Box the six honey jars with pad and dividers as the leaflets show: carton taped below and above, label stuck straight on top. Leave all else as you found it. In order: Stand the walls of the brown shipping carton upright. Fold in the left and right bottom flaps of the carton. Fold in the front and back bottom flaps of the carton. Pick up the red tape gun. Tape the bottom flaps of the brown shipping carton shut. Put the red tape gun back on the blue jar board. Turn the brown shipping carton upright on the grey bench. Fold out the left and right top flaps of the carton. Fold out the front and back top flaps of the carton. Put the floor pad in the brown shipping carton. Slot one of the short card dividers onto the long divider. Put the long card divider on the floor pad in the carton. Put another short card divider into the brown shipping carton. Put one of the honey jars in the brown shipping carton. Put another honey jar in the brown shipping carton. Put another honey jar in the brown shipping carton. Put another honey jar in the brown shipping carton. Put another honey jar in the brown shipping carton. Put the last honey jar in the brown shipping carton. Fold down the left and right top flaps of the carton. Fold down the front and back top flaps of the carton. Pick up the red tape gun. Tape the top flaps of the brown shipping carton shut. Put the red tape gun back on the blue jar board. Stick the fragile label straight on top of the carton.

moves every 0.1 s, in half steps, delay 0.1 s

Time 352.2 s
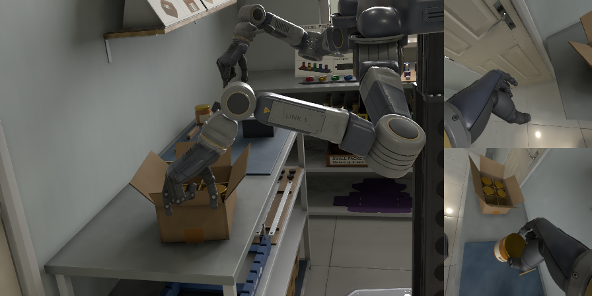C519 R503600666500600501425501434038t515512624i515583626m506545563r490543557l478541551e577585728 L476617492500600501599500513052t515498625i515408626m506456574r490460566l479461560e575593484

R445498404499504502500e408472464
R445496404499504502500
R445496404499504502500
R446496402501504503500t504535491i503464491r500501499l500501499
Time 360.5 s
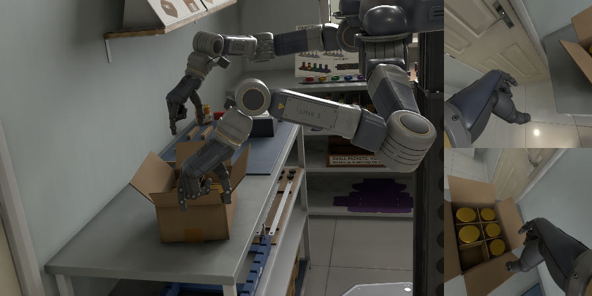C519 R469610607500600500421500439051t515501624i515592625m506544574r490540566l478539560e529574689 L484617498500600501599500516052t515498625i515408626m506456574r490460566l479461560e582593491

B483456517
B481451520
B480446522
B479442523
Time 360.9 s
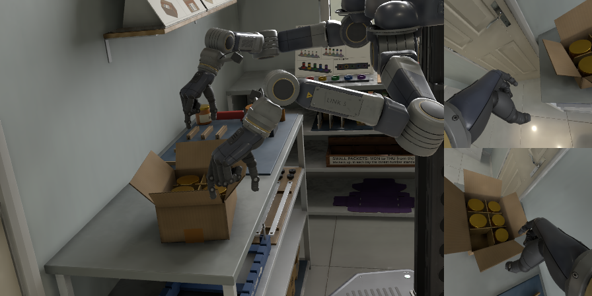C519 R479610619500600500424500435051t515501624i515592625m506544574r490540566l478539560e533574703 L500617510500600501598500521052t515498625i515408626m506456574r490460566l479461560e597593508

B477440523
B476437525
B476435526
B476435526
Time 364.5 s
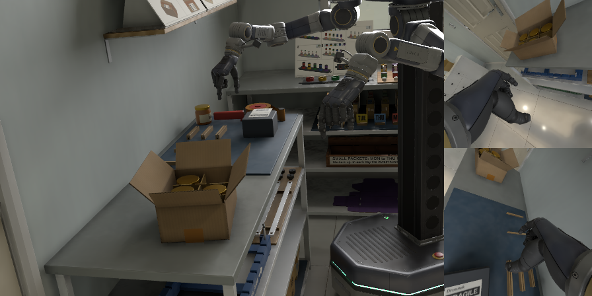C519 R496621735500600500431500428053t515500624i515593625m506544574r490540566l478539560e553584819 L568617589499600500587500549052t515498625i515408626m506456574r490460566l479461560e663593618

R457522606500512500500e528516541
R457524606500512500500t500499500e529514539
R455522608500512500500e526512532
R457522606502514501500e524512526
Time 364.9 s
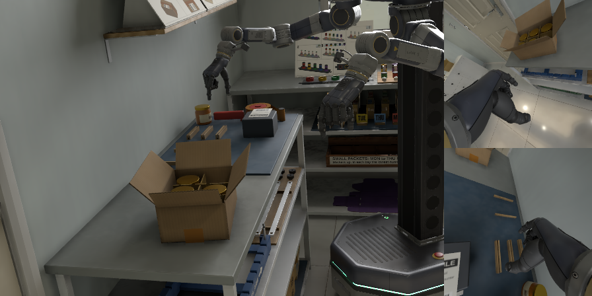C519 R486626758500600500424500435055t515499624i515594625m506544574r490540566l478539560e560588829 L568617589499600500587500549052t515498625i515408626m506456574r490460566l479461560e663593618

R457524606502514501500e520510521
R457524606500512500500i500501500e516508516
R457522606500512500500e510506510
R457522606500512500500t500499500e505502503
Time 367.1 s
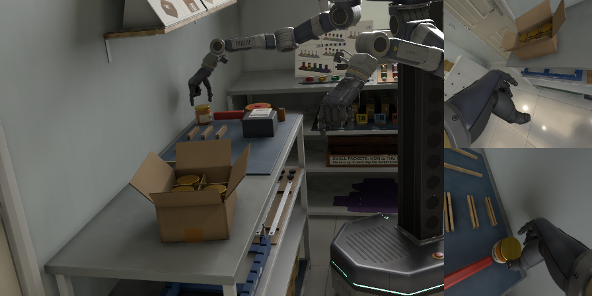C519 R467643804500600500413500451045t516506625i515588626m506544573r490540565l479539559e565593832 L568617589499600500587500549052t515498625i515408626m506456574r490460566l479461560e663593618

R502524501t500508500i501493500m500500499r500501499l500500499
R502514501t500501500i500499500m500500499r500501500l500499500
R502504501t500499500i500501500m500500501l500500501
R502498501500500500500t500497500m500500501l500500501
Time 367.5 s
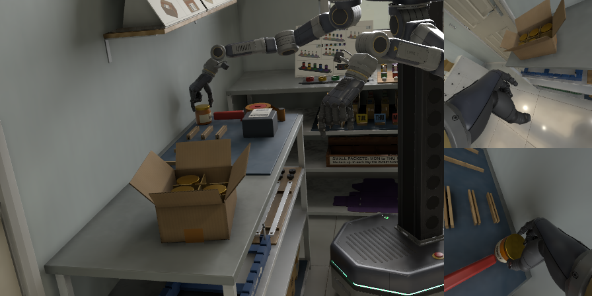C519 R467649804500600500413500451042t515508624i515586626m506544573r490540566l479539559e565596831 L568617589499600500587500549052t515498625i515408626m506456574r490460566l479461560e663593618

Rt499500500i500497500
Ri500496500
R503498499i500496500
Rt501500500i500496500
Rt501500500i500496500
Rt501506500i500495500
Rt501520499i501482498m500500497r500500498l500500498
Rt502533495i503469494r500500497l501500497
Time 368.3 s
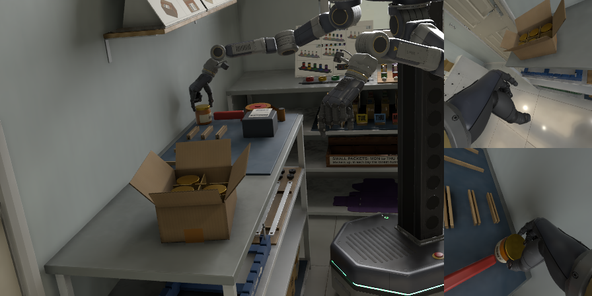C519 R467649804500600500413500451042t515507624i515583626m506544574r490541566l479539560e565596831 L568617589499600500587500549052t515498625i515408626m506456574r490460566l479461560e663593618

Rt502536493i504465491m500500497r500500497
Rt502538492i504463490m500500497r500500497l501501497
Rm500500497r500500497
Rm500500497r500500497l500500498
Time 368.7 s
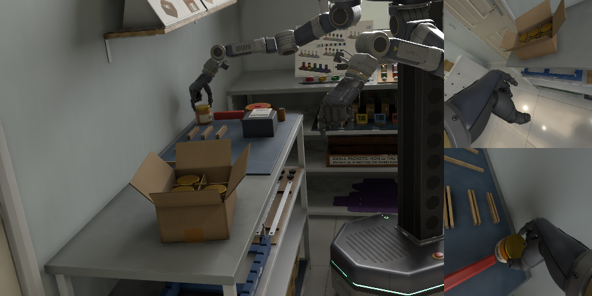C519 R467649804500600500413500451038t515510624i515582625m506544570r490541563l479539557e565596831 L568617589499600500587500549052t515498625i515408626m506456574r490460566l479461560e663593618

Rm500500497r500500497l500500498
hold
Rm500500497r500501497l500501498
R501500503
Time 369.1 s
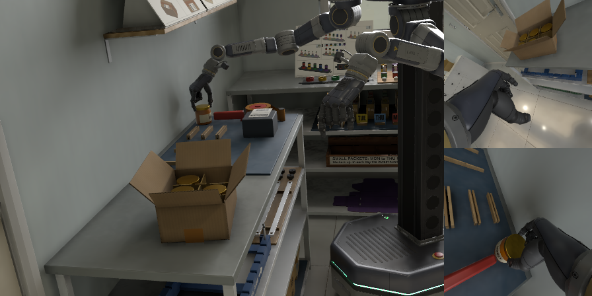C519 R467649804500600500413500451038t515510625i514581625m506544566r490540559l479540554e565596831 L568617589499600500587500549052t515498625i515408626m506456574r490460566l479461560e663593618

Rm500500497l500501498
Rm500501498r499501498
hold
hold
R502468501
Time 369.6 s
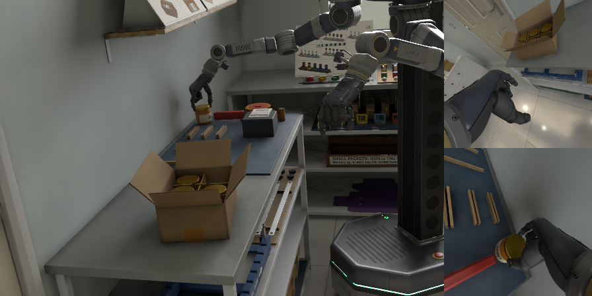C519 R467649804500600500413500451039t515510625i514582625m506545563r490542556l478541551e565596831 L568617589499600500587500549052t515498625i515408626m506456574r490460566l479461560e663593618

R502436501
R502416501e494460515
R503414499e489454512
R503416499
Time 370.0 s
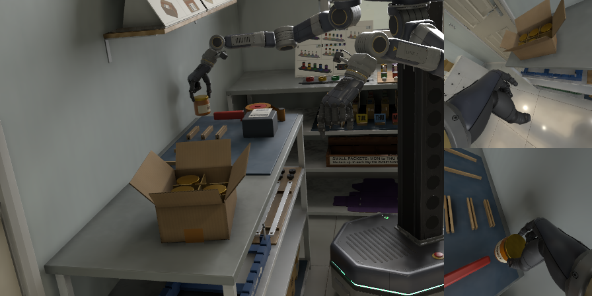C519 R467636804500600500413500451039t515510625i514581625m506545563r490542556l478541551e565591834 L568617589499600500587500549052t515498625i515408626m506456574r490460566l479461560e663593618

R508430496
R533486477
R558540455
R559544431e525534513
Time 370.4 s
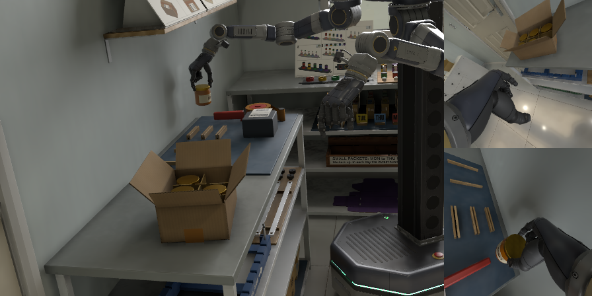C519 R471629800500600500413500451039t515510625i514581625m506545563r490542556l478541551e566586837 L568617589499600500587500549052t515498625i515408626m506456574r490460566l479461560e663593618

R546518415500498500500e506514499
R536494401500496500500e486500485
R527478390500496500500e471488475
R524470388500496500500e462482467
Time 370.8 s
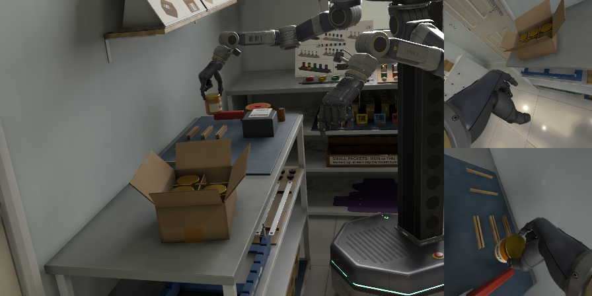C519 R481632780500600500414500449039t515510625i514581625m506545563r490542556l478541551e568591837 L568617589499600500587500549052t515498625i515408626m506456574r490460566l479461560e663593618

R524470388498494499500e459484457
R525470389498494499500e458480452
R525468389500496500500e457478446
R524470390500496500500e457478439
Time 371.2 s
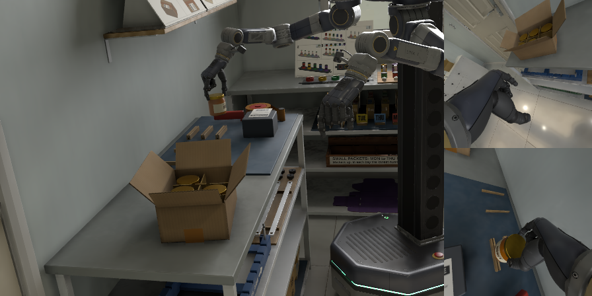C519 R485626755501600500416500446039t515510625i514581625m506545563r490542556l478541551e560587829 L568617589499600500587500549052t515498625i515408626m506456574r490460566l479461560e663593618

R522470389500496500500e459478433
R524470388499496502500e462478428
R524470390499496502500e465478420
R524470390500496500500e470474416
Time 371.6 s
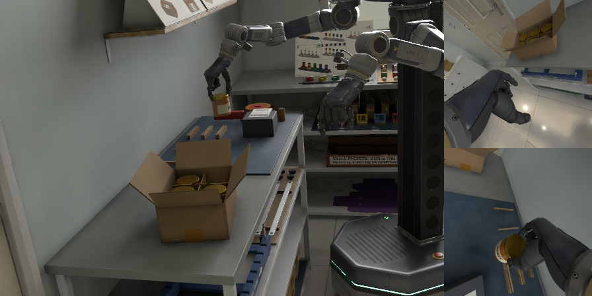C519 R490621730500600500417500444039t515510625i514581625m506545563r490542556l478541551e551583815 L568617589499600500587500549052t515498625i515408626m506456574r490460566l479461560e663593618

R524470390500496500500e474474410
R524470390499496502500e481476407
R521466391499496502500e487470402
R515458396
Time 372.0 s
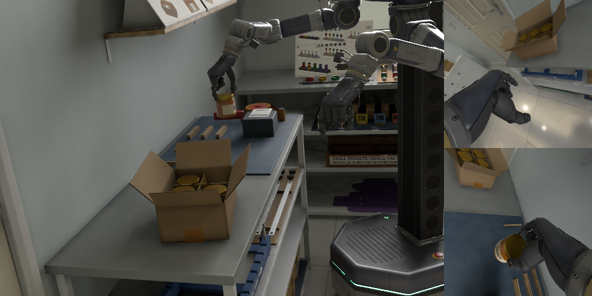C519 R495615705501600500419501441039t515510625i514581625m506545563r490542556l478541551e545577796 L568617588499600500587500549052t515498625i515408626m506456574r490460566l479461560e663593618

R507448401499498502500
R501440403499498502500
R497438413
R499458448
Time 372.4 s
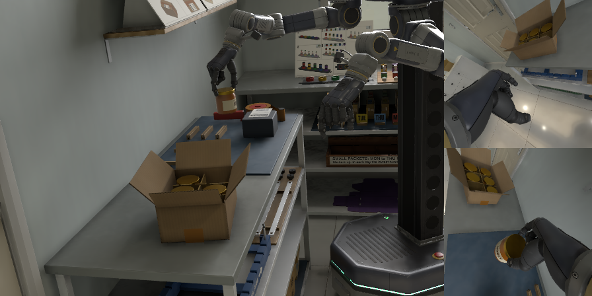C519 R495604682501600500420501440039t515510625i514581625m506545563r490542556l478541551e546569772 L568617588499600500587500549052t515498625i515408626m506456574r490460566l479461560e663593618

R500482486
Rt501537491r500501500l500501500
hold
hold
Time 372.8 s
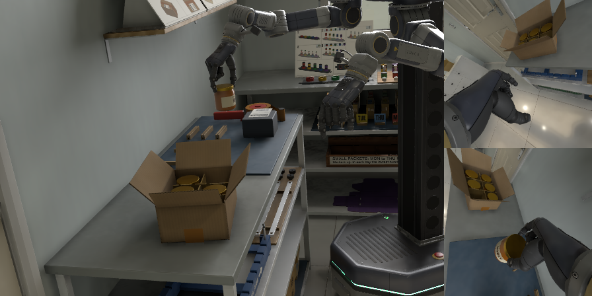C519 R495600677500600500420500440038t514510624i514582625m506545563r490542556l478542551e548566764 L568617589499600500587500549052t515498625i515408626m506456574r490460566l479461560e663593618

hold
R503496502 B501502500
B503509500
B507518499
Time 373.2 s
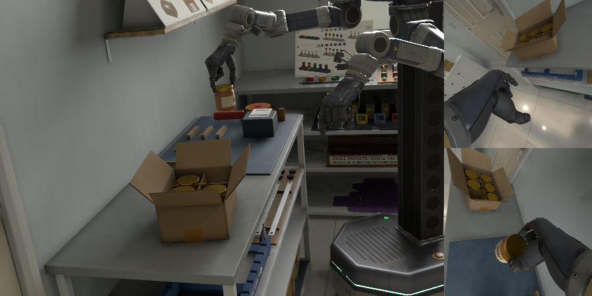C519 R495600677500600500420500440038t513510624i514582625m506545563r490543556l478542551e548566764 L568617588499600500587500549052t515498625i515408626m506456574r490460566l479461560e663593617

B511527499
B514535499
B517543498
B519549498
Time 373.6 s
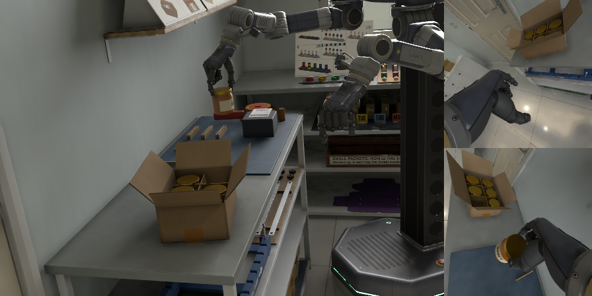C519 R493601664500600500420500440038t513510624i514582625m506545563r490543556l478542551e547566752 L566617574499600500588500548052t515498625i515408626m506456574r490460566l479461560e662593606

B521553498
B522556498
Rt504537492 B523558498
B523558498
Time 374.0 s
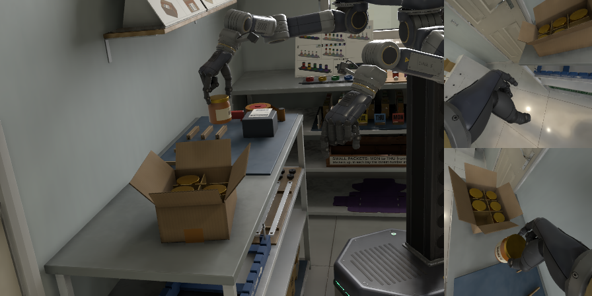C519 R490601638500600500419500441038t513510624i514582625m506545563r490543556l478542551e545566728 L563617549499600500588500548052t515498625i515408626m506456574r490460566l479461560e659593581

B522557497
B521554497
B520549498
B517544499
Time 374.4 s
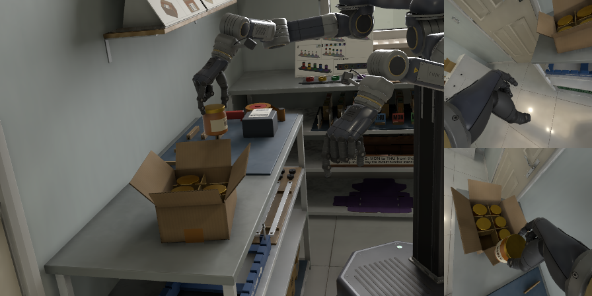C519 R487601613500600500419500441039t514510624i514581625m506545563r490543556l478542551e542566702 L559618523499600501588500547052t515498625i515408626m506456574r490460566l479461560e655593553

B514537499
B511529499
R505494506500498500500 B508520499
B505511499
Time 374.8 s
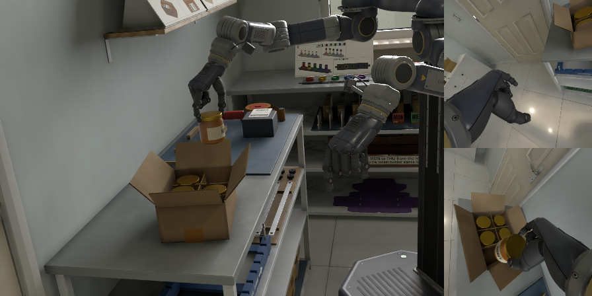C519 R485601597500600500419500442039t514510624i514581625m506545563r490543556l478542551e540566685 L557618507499600501588500547052t515498625i515408626m506456574r490460566l479461560e653593535

hold
hold
hold
hold
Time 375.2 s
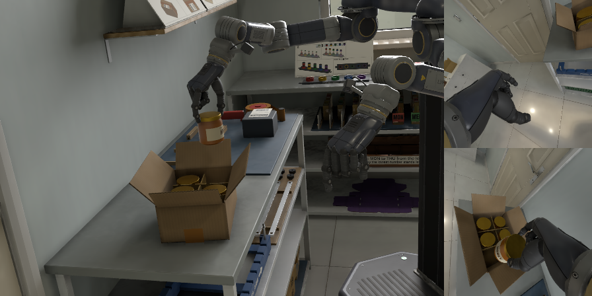C519 R485601597500600500419500441039t514510624i514581625m506545563r490543556l478542551e540566682 L556617506499600500589500547052t515498625i515408626m506456574r490460566l479461560e652593532

hold
hold
hold
hold
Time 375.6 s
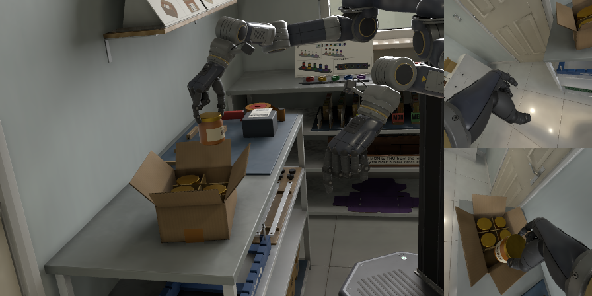C519 R485601596500600500419500441039t514510624i514581625m506545563r490543556l478542551e540566681 L556618505499600501588500547052t515498625i515408626m506456574r490460566l479461560e652593533

hold
R502496504
R503514507
R503554517
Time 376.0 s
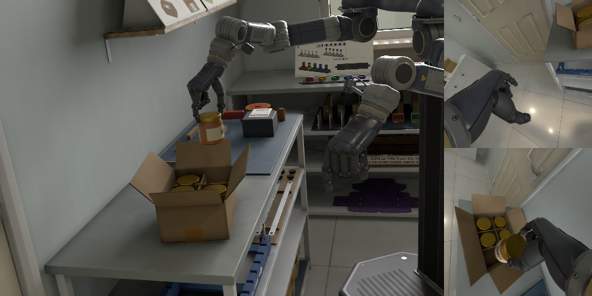C519 R485601596500600500419500441039t514510624i514581625m506545563r490543556l478542551e540566681 L556617505499600500588500547052t515498625i515408626m506456574r490460566l479461560e652593532

R503578521
R503572514
R504560505
R503558502e505528503
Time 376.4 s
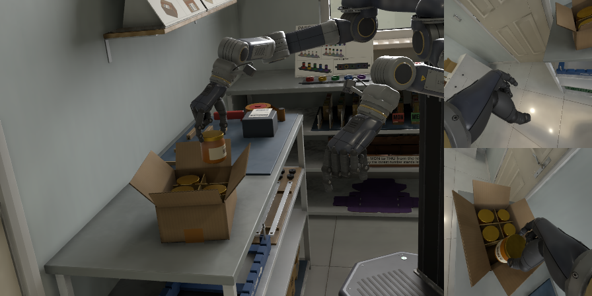C519 R485617599500600500419500441039t514510624i514581625m506545563r490543556l478542551e539575686 L556617505499600500588500547052t515498625i515408626m506456574r490460566l479461560e652593532

R503546502e503516502
R502520504e502510497
R502500504e502504497
R503494502499500502500e499496494
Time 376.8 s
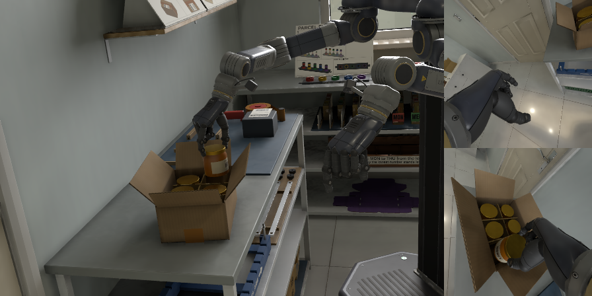C519 R485625599500600500419500441039t514510624i514581625m506545563r490543556l478542551e540579686 L556617505499600500588500547052t515498625i515408626m506456574r490460566l479461560e652593533

hold
hold
hold
hold
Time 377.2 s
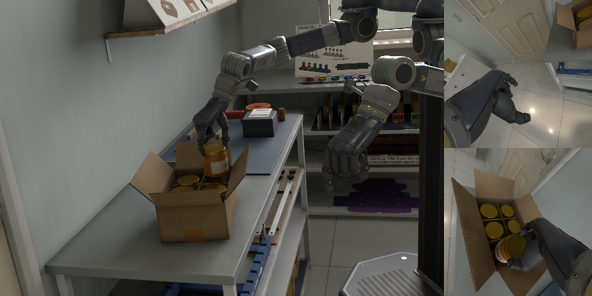C519 R485625599500600500419500441039t514510624i514581625m506545563r490543556l478542551e539579686 L556617505499600500588500547052t515498625i515408626m506456574r490460566l479461560e652593533

R502494504
R502492504
hold
hold
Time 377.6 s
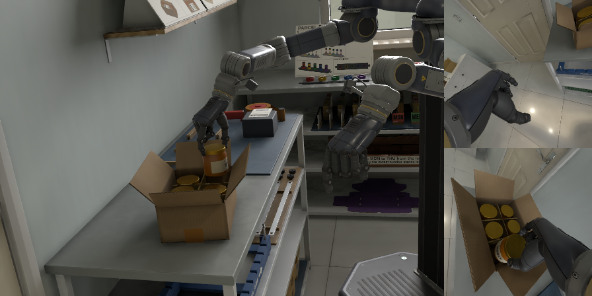C519 R485625599500600500419500441039t514510624i514581625m506545563r490543556l478542551e539579687 L556617505499600500588500547052t515498625i515408626m506456574r490460566l479461560e652593533

hold
R503498502
R502502501499500497500
R503506499
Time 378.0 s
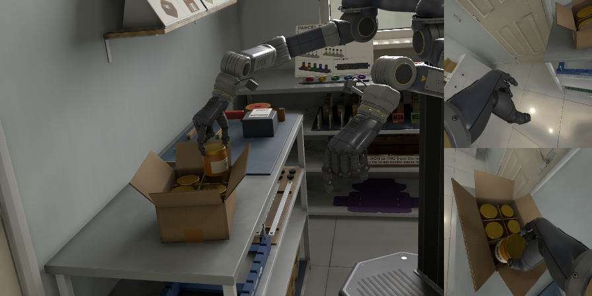C519 R485625599500600500419500441039t514510624i514581625m506545563r490543556l478542551e539579687 L556617505499600500588500547052t515498625i515408626m506456574r490460566l479461560e652593533

R503506499
R503506502500500500500
R502504504
R502504504
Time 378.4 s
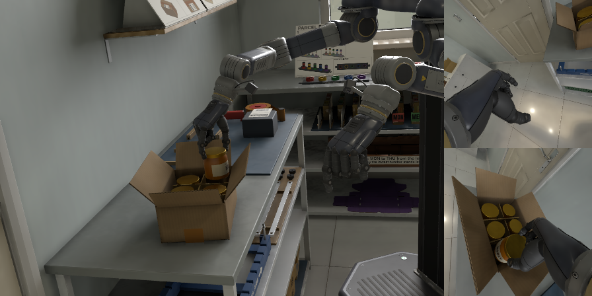C519 R485628598501600500419501441039t514510624i514581625m506545563r490543556l478542551e540580686 L556617505499600500588500547052t515498625i515408626m506456574r490460566l479461560e652593533

R502506504
R502506504
R502504504
R503504502
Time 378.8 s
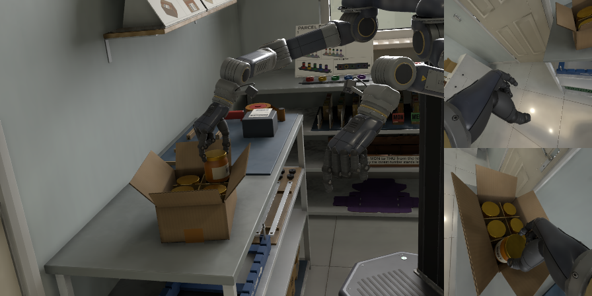C519 R485630598501600500419501441039t514510624i514581625m506545563r490543556l478542551e540581686 L556617505499600500588500547052t515498625i515408626m506456574r490460566l479461560e652593533

hold
hold
R501498503
R501516503
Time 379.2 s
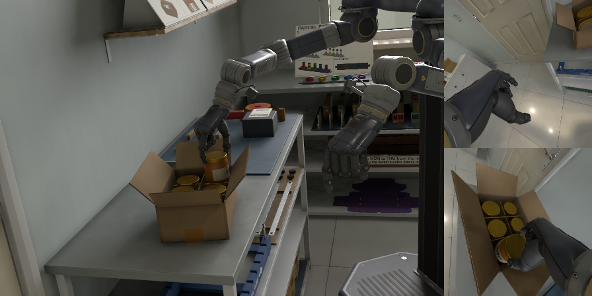C519 R485631598501600500419501441039t514510624i514581625m506545563r490543556l478542551e540582686 L556617505499600500588500547052t515498625i515408626m506456574r490460566l479461560e652593533

R503536502
R503544502
R503542502
R503536502
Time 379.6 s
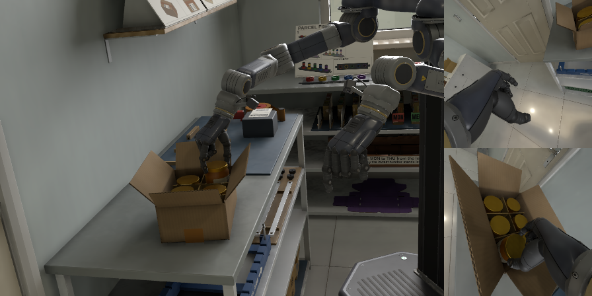C519 R485639598501600500419501441039t514510624i514581625m506545563r490543556l478542551e541585685 L556617505499600500588500547052t515498625i515408626m506456574r490460566l479461560e652593533

R503530502
R502524504
R501516503
R502506504
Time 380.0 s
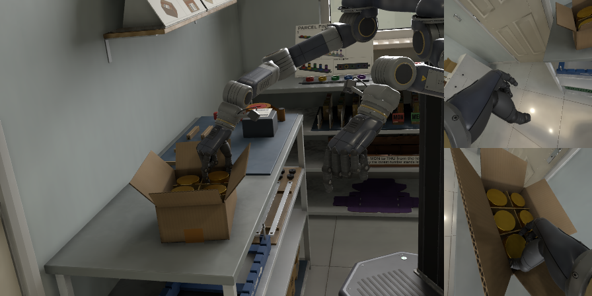C519 R485646598501600500419501441039t514510624i514581625m506545563r490543556l478542551e542589684 L556617505499600500588500547052t515498625i515408626m506456574r490460566l479461560e652593533

hold
hold
hold
hold
R503498502t502528495i504471494
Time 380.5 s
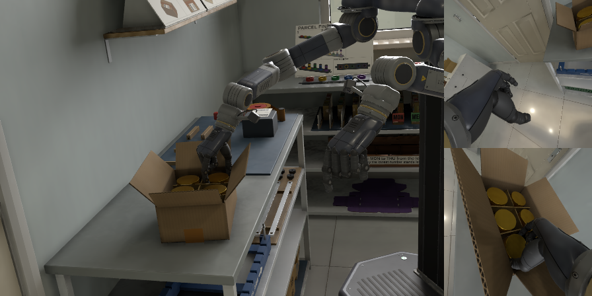C519 R485647598501600500419501441038t514510624i514582625m506545563r490543556l478542551e543590684 L556617505499600500588500547052t515498625i515408626m506456574r490460566l479461560e652593533

Rt500510499i501490499
Rt500499500i500501500
Rt500498500i499502500
Rt501496500i500502500
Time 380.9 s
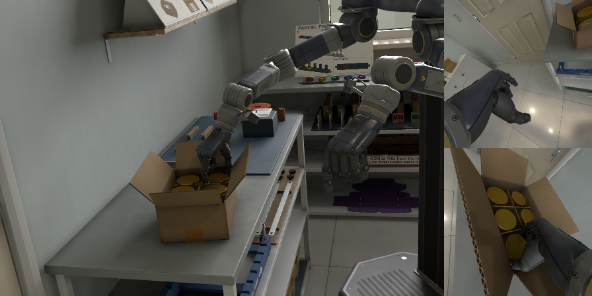C519 R485648598501600500419501441041t513509624i514584625m506545563r490543556l478542551e543590684 L556617505499600500588500547052t515498625i515408626m506456574r490460566l479461560e652593533

Rt501495500i500503500
Rt502493500i500505500m500499505r500499502l501498503
Rt502494500i500503500m500498507r500498506l500499503
R503496502t503495500i501500500m500499507r500498506l500499504
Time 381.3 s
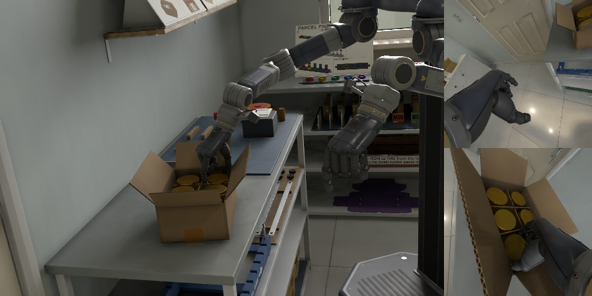C519 R485647598501600500419501441045t513507625i514589625m506544566r490542558l478541553e543590684 L556617505499600500588500547052t515498625i515408626m506456574r490460566l479461560e652593533

R505480503m500500506r500500502
R506460502t504495499i501501500r500500502e493476500
R503436502i500501500r500500502l500500502
R502414504t503494499i500504500m500500501
